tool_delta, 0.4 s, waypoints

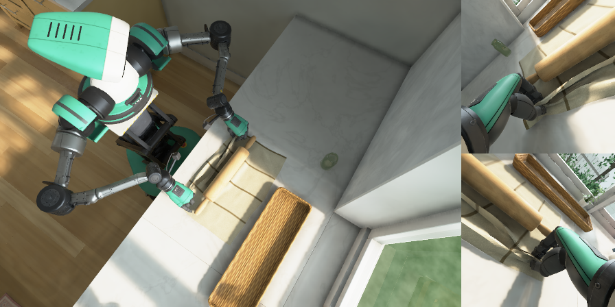R -198 1152 252, 1 100 0, 83 -1 -56, 6, tips 14 27 125, 21 48 125, 4 49 126, -12 47 122, -28 91 109. L 5 1151 516, 0 100 -2, -84 2 55, 5, tips 14 -28 126, 21 -47 125, 4 -48 126, -13 -47 122, -27 -49 109. Base. Camera 2082, -2 93 36, 100 2 0

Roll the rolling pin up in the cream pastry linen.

R499507482501500501494t501510500i500500500m500498500r500501500l500500500 L500491483500500500495t501484497i500501500m500503499r500500500l500500500 B500501500
